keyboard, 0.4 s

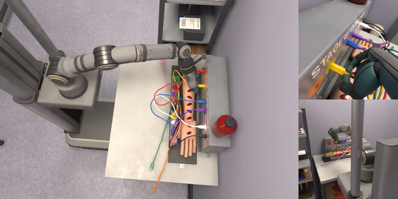R 224 929 417, 48 87 12, -7 17 -98, 0, tips 15 31 89, 16 48 91, 5 37 59. Base. Camera 1901, -1 94 35, 100 1 0

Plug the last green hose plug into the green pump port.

> z6 thumb 0 -1 0 index 0 1 0 middle 0 0 1
